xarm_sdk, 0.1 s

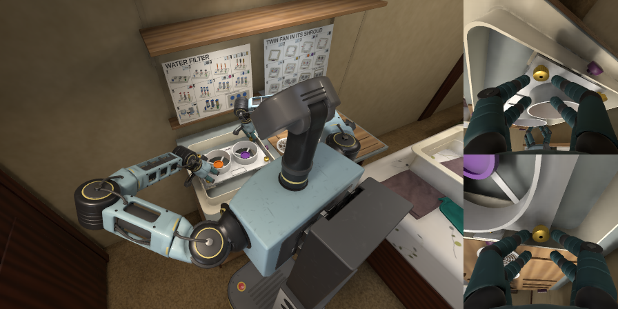R 524 -275 77, 0 -34 -94, 100 0 0, 29, tips 19 -23 131, 19 23 131, -19 22 131, -19 -23 131. L 436 46 90, 14 -42 -90, 95 30 0, 30, tips 19 23 131, 19 -23 131, -19 -22 131, -19 23 131. Base. Camera -133 283 828, 59 -37 -72, -58 -81 -6
right.set_servo_cartesian([523.5, -275.5, 76.7, 179.7, 19.8, 89.9])
right.set_gripper_position(223)
right.move_thumb(18.8, -22.9, 131.1)
right.move_index(18.6, 22.6, 131.3)
right.move_middle(-18.6, 22.4, 130.6)
right.move_ring(-18.6, -22.7, 131.1)
left.set_servo_cartesian([435.5, 46.0, 89.6, 179.9, 26.3, 107.6])
left.set_gripper_position(226)
left.move_thumb(18.6, 22.8, 130.9)
left.move_index(18.6, -23.1, 130.9)
left.move_middle(-18.6, -22.5, 130.7)
left.move_ring(-18.6, 23.1, 130.8)
base.move(0.0, 0.0, 0.0)

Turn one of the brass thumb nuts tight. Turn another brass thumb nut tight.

right.set_servo_cartesian([526.3, -276.3, 74.5, 179.9, 19.9, 101.2])
right.set_gripper_position(146)
right.move_thumb(18.9, -17.9, 131.1)
right.move_index(18.6, 16.6, 131.3)
right.move_middle(-18.6, 18.4, 131.6)
right.move_ring(-18.6, -17.7, 131.1)
left.set_servo_cartesian([439.8, 45.2, 77.7, 179.9, 23.3, 121.0])
left.set_gripper_position(156)
left.move_thumb(18.6, 17.8, 131.0)
left.move_index(18.6, -18.1, 130.9)
left.move_middle(-18.6, -18.5, 130.7)
left.move_ring(-18.6, 19.1, 130.9)
